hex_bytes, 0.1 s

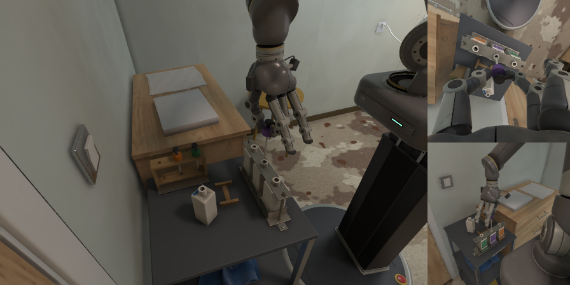R 118 349 497, 4 100 -5, 58 -7 -81, 25, tips 0 -26 175, 30 100 175, 0 22 177, -30 100 175. Base. Camera 1461, -4 62 78, 100 7 0

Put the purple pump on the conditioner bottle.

7F78038147EE8037F0EE9800800800800800800800800800800800800800800800
